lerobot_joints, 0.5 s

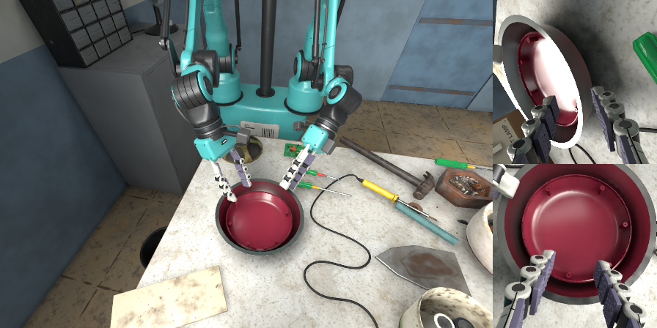R joints -13 25 122 20 75 125, 591 33 113, 18 38 -91, 91 -42 0, 47. L joints 14 13 149 36 62 33, 519 163 80, 58 -39 -72, -60 40 -70, 40. Torso joints 35. Camera 943 145 579, -67 -17 -72, -22 97 -2
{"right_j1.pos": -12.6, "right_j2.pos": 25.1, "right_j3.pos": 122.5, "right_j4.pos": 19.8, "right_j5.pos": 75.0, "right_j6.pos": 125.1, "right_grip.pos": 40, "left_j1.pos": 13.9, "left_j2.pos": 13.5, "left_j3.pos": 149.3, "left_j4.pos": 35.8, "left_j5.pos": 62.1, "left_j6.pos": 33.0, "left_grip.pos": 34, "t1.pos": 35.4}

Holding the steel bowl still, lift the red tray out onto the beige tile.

{"right_j1.pos": -13.8, "right_j2.pos": 27.0, "right_j3.pos": 123.3, "right_j4.pos": 15.8, "right_j5.pos": 77.1, "right_j6.pos": 127.1, "right_grip.pos": 14, "left_j1.pos": 12.8, "left_j2.pos": 16.3, "left_j3.pos": 151.2, "left_j4.pos": 35.2, "left_j5.pos": 61.6, "left_j6.pos": 34.2, "left_grip.pos": 34, "t1.pos": 35.5}
